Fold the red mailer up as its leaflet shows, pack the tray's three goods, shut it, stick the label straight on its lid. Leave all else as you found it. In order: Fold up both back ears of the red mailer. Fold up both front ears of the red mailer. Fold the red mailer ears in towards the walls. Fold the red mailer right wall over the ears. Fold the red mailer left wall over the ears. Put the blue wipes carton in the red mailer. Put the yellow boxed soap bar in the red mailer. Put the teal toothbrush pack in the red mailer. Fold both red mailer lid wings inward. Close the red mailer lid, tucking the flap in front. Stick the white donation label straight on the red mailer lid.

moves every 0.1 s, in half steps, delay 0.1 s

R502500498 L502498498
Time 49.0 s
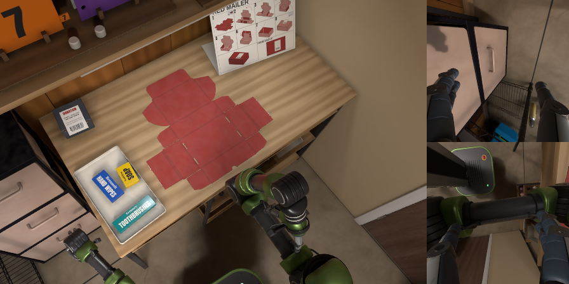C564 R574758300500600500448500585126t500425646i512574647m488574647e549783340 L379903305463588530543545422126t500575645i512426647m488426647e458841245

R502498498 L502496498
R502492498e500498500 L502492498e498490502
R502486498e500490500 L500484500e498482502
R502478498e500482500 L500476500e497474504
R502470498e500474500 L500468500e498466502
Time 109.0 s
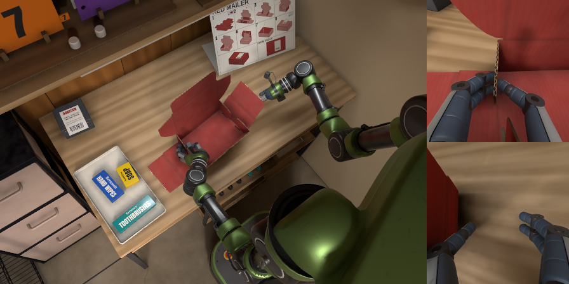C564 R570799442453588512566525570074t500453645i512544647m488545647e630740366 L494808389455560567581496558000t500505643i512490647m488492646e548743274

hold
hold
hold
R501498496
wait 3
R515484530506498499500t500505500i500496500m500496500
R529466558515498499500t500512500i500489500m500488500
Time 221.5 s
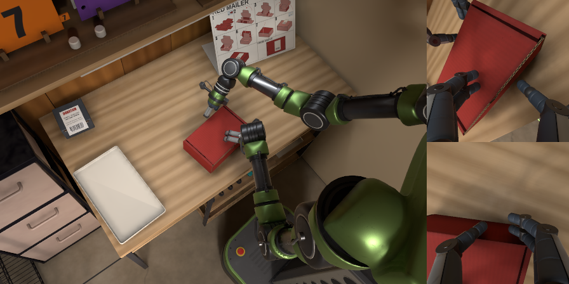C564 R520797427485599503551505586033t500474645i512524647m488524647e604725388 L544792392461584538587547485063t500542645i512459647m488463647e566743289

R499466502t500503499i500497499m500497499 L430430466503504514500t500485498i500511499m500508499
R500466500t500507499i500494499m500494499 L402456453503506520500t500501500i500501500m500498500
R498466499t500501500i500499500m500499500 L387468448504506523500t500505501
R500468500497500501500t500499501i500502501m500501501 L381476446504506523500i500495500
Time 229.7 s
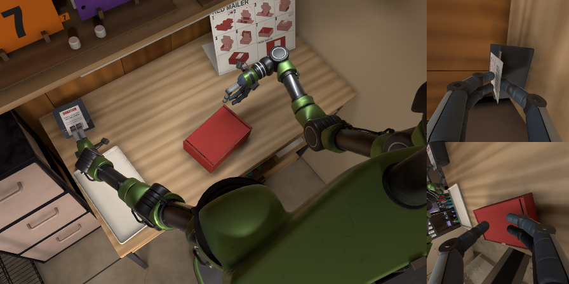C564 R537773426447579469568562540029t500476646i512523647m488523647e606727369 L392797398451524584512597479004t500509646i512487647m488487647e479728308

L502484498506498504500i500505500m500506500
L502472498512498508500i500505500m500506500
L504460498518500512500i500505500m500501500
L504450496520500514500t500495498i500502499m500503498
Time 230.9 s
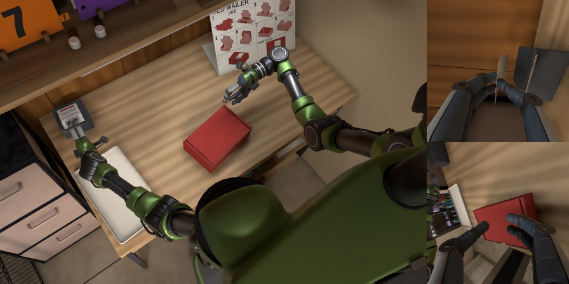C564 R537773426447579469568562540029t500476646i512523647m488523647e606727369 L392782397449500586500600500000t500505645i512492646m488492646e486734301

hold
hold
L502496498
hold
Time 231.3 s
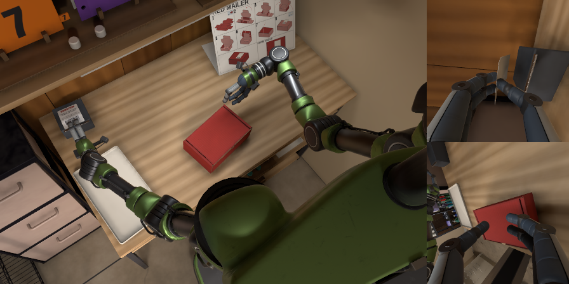C564 R537773426447579469568562540029t500476646i512523647m488523647e606727369 L392782397449500586500600500000t500505645i512492646m488492646e486734301

hold
hold
R500500496 L548494497500498500500
R498500494 L594490495500496500500
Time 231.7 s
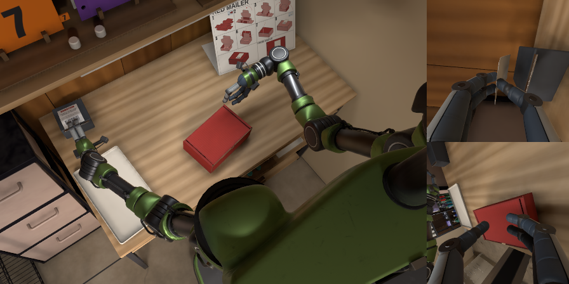C564 R537773426447579469568562540029t500476646i512523647m488523647e606727369 L393782397449500586500600500000t500505645i512492646m488492646e488734300

R496502490 L632490495500494500500
R498500490 L642484494502492502500
R496502490 L642486494502492502500
R496502490 L642486494502492500500
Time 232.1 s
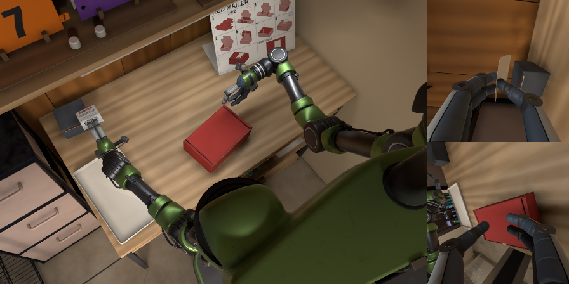C564 R536774425447579469568562540029t500476646i512523647m488523647e605728368 L416780396445500584500600499000t500505645i512492646m488492646e507741290

R494502490 L638488494502492500500
R494502490 L638488494502492500500
R494502490 L638490494502492500500
R496502490 L640490494500492500500
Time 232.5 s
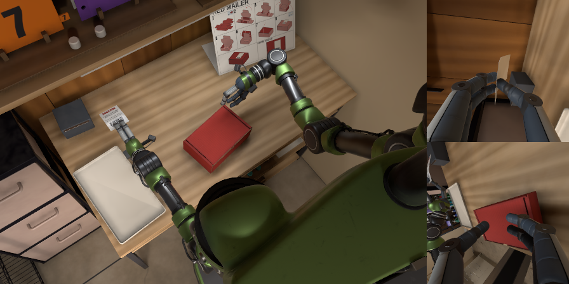C564 R534774423447579469568562540029t500476646i512523647m488523647e605728367 L440778396441500581500600500000t500505645i512492646m488492646e519743279

R496502490 L640494493500492502500
R496502490500498500500 L638494493502492502500
R494502490 L638498495502492500500
R494502490 L638498495502492500500
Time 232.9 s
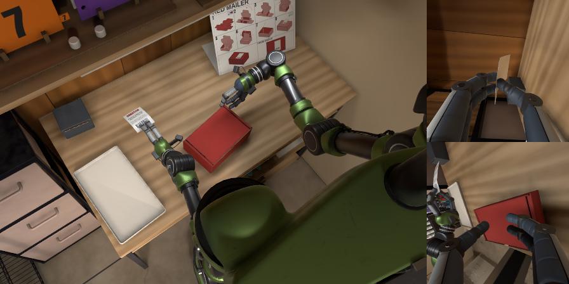C564 R534775422447579468567562541029t500476646i512523647m488523647e605729366 L464778395437500578500600500000t500505645i512492646m488492646e522743270

R494502490 L638502495500492500500
R494504490 L638502495500492500500
R494502490 L638504495502492500500
R494502490 L638506495502492500500
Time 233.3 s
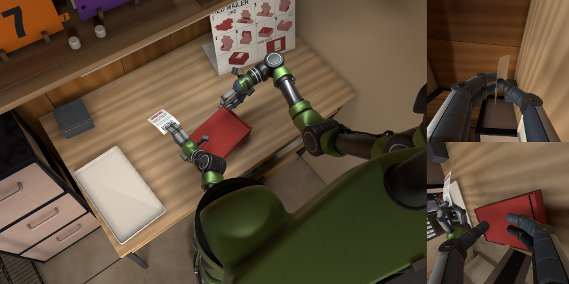C564 R532776420447579468567562541029t500476646i512523647m488523647e604729365 L488778394433500574500600500000t500505645i512492646m488492646e520743268

R494502490 L638508495502492500500
R494502492 L638508495500492500500
R494502492 L638508495500492500500
R494502490 L638508495500492500500
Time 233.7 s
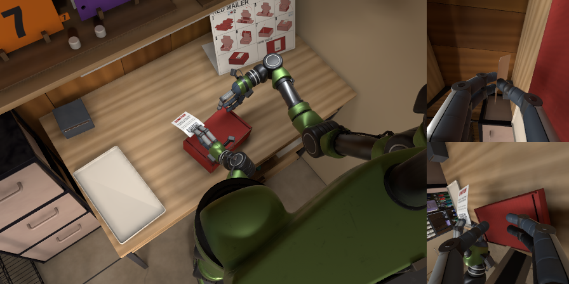C564 R531776419447579468567562541029t500476646i512523647m488523647e604729365 L514780393429499571499600500000t500505645i512492646m488492646e520743275

R496502490 L638508497500492500500
R496502490 L630508497498492500500
R496500492 L592506497
R498500494 L548502495
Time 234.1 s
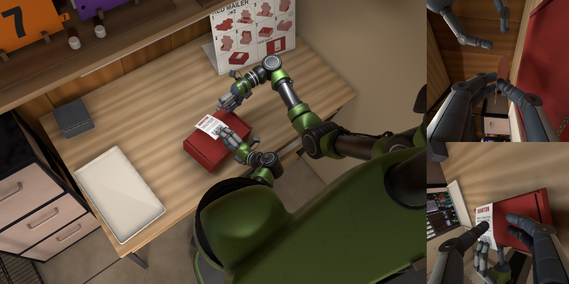C564 R530777418447579468567562541029t500476646i512523647m488523647e604730364 L533781393427499568499600500000t500505645i512492646m488492646e527743286

hold
hold
L498500498
hold
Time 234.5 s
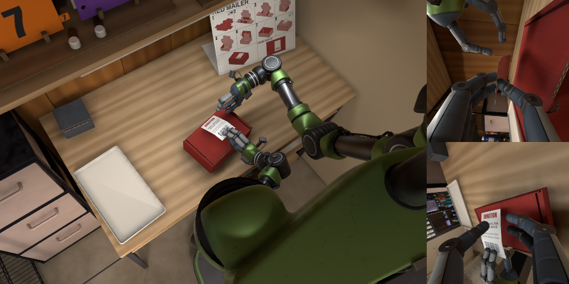C564 R530777418447579468567562541029t500476646i512523647m488523647e604730364 L535781392426500568499600499000t500505645i512492646m488492646e527743286

hold
hold
L498500500
L496502500
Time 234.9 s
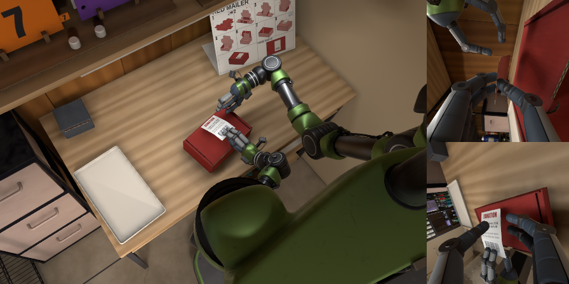C564 R530777418447579468567562541029t500476646i512523647m488523647e604730364 L535781393426500568499600499000t500505645i512492646m488492646e527743287

hold
L498500498
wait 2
R496502492 L500502498498500496500
R494506486 L500508498496502492500
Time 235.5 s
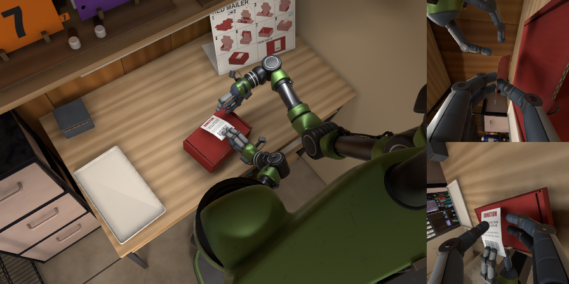C564 R530777418447579468567562541029t500476646i512523647m488523647e604730363 L535782393426500568500600499000t500505645i512492646m488492646e527743287

R492508482 L500512498488502484500
R492510482 L498512498480500478500
R490508482 L500510498474500472500
R490510482 L500510500472500470500
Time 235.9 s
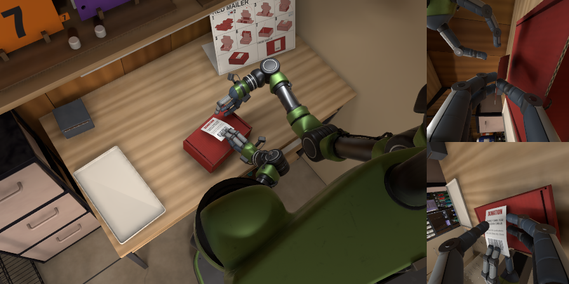C564 R529779415447579468567562541029t500476646i512523647m488523647e604731362 L534784393428515567511599489000t500505645i512492646m488492646e526743286

R490510482 L500512500472500468500
R492510482 L500512500470500466500
R492510482 L500512498472500466500
R492508480 L500510498472500468500
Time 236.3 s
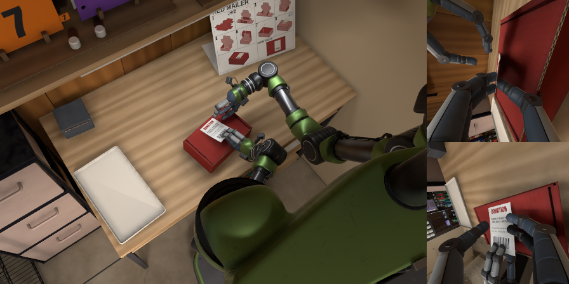C564 R527781412447579468567562541029t500476646i512523647m488523647e604732360 L534787393433540562529591472000t500505645i512492646m488492646e526743287

R490508480 L500508498472500470500
R490508482 L500506498472500470500
R492510482 L498506498472500470500
R492510482500498500500 L498506498474500470500i500510495
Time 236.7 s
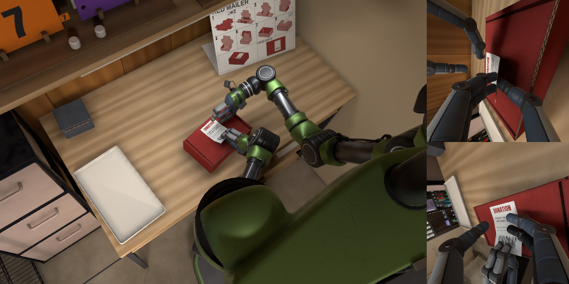C564 R526783410447579468567562541029t500476646i512523647m488523647e604733358 L535789393442561554545579458000t500505645i512492646m488492646e526742290

L500502498482500478500
hold
R500500496
hold
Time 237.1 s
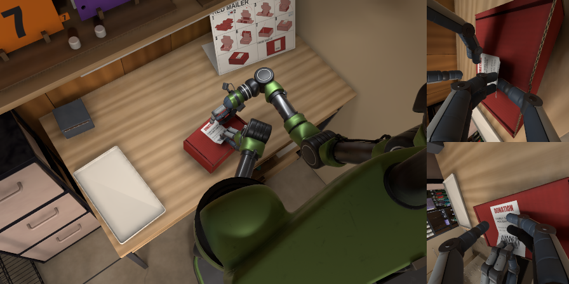C564 R525784408447579468567562541029t500476646i512523647m488523647e603733357 L535790393449571548552571452000t500505645i512492646m488492646e526742292

hold
hold
hold
hold
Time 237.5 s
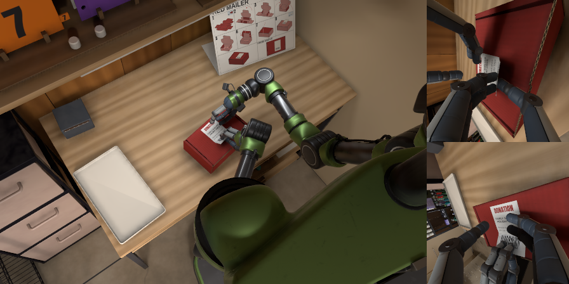C564 R525784408447579468567562541029t500476646i512523647m488523647e603733357 L535790393448571548552571452000t500505645i512492646m488492646e526742292

hold
R488504476
R476512456
R473524452
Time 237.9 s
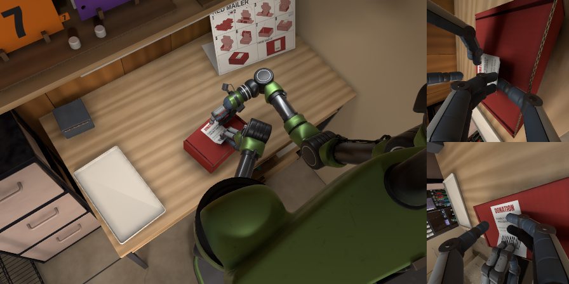C564 R523785405448579468567562541029t500476646i512523647m488523647e603734355 L535790393448571548552571452000t500505645i512492646m488492646e526742292

R480530464
R490534482
R496530492
R498520498 L500498498
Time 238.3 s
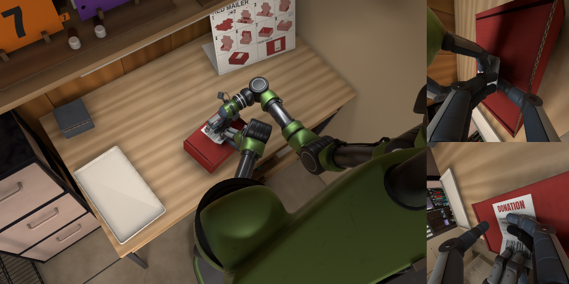C564 R521789401447579468567562541027t500476646i512520646m488520646e603734354 L535790392448571548552571452000t500505645i512492646m488492646e526742292

R500514496m500503501
Ri500505502m500506502
Ri500507502m500507502
Ri500508502m500509502
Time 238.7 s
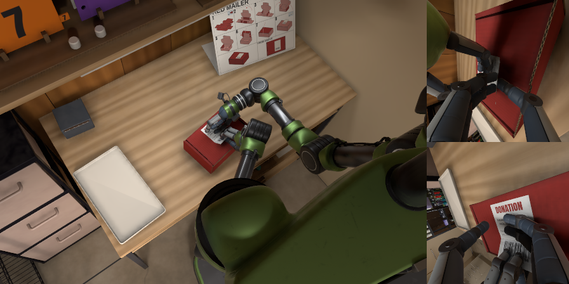C564 R521790402448579468567561542024t500476646i512518645m488518645e603734354 L535790392448571548552571452000t500505645i512492646m488492646e526742292

Ri500509503m500510503
Ri500510503m500511503 Lt500494498i500505498m500505498
Ri500511503m500512503 Lt500499500i500501500m500501500
Ri500512503 Lt500502500i500498500m500498500
Ri500513503m500513504 Lt500503500i500497500m500497500
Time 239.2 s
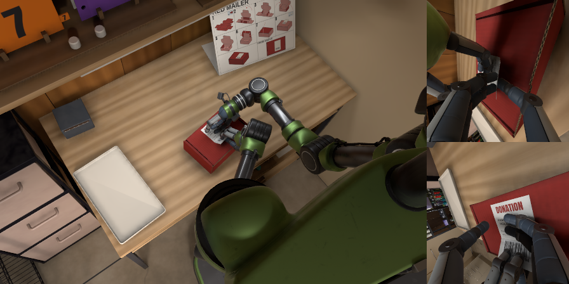C564 R521790401448579468567561542025t500476646i512519645m488519645e603734354 L535790392448571548552571452000t500506646i512492646m488491647e526742292

Ri500514503m500514504 Lt500504500i500496500m500496500
Rm500515504 Lt500510499i500492500m500492500
Ri500515503m500515504 Lt500511499i500494500m500494500
Rm500516504 Lt500510499i500496500m500496500
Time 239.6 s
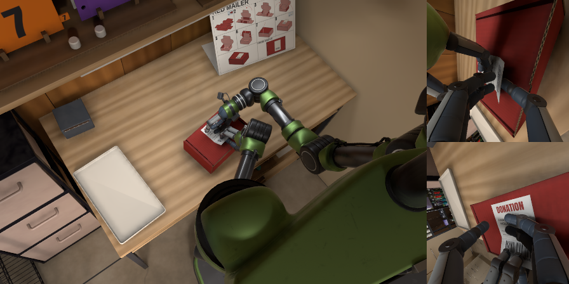C564 R521790401448579468567561542026t500476646i512520646m488520646e602734354 L535790393448571548552571452013t500515646i512485646m488485647e526742292

Ri500516504 Lt500506499
Rm500517504
Ri500516504m500517504 L504496494
Ri500517503m500518503 L508496492t500501500
Rm500518503 L510496490t500499500
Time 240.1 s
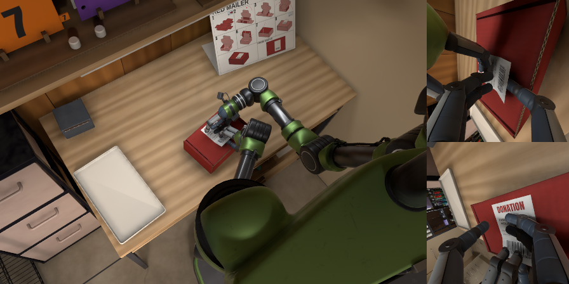C564 R520789401448579468567561542027t500476646i512521646m488521646e603734354 L534790393448570549552571452019t500520645i512484646m488484647e526742292

Ri500517503 L512496488
Rm500519503 L514496486
Ri500518503 L516496484t500499500
L518496482t500499500
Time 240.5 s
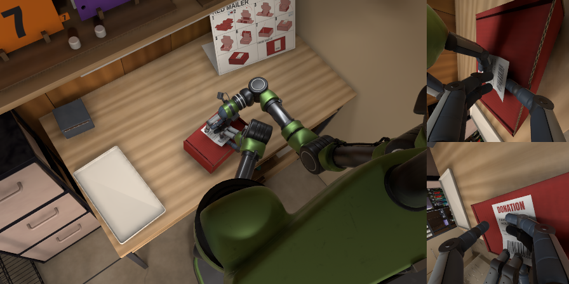C564 R520789401448579468567561541027t500476646i512521646m488521646e603734354 L535790392448570549552571453018t500519646i512484646m488484647e526742292

Ri500519503m500520503 L520496482t500499499
L520496482t500499499
Rm500520503 L520496482
L522496480
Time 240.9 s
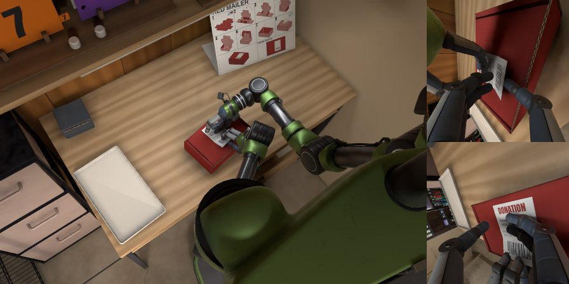C564 R521789401448579468567561541029t500476646i512522646m488522646e603734354 L538790390448570549552571452016t500517645i512484646m488484647e526742291

Ri500518503 L518500484
L512502488
hold
Rm500520503 L502500498
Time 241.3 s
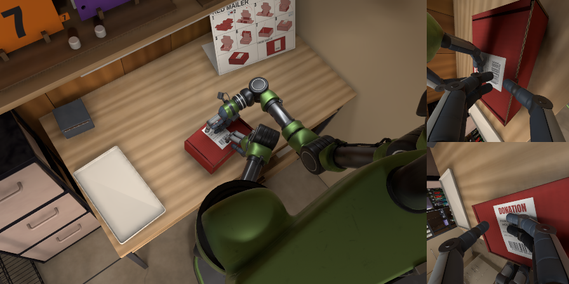C564 R521789401448579468567561542029t500476646i512523647m488522646e603734354 L541789387448571549552571452016t500517645i512484646m488484647e526742289

Ri500518503
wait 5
Ri500519503 L498502502
hold
Rm500521503
hold
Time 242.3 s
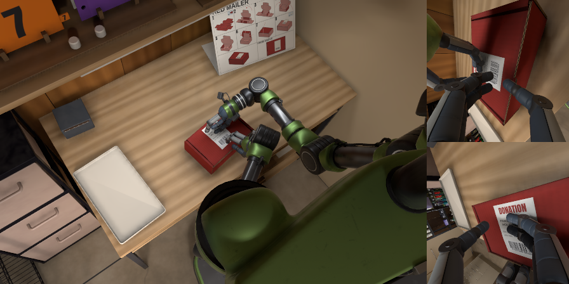C564 R521789401448579468567561542029t500476646i512523647m488523647e603734354 L541790387448571548552571452016t500517645i512484646m488484647e526742290

hold
R504500496500504500500 L502488464
R510486492500506500500 L499478428
R522480480500506500500i500518502 L481466398
R536482468i500513501m500515501 L457460388
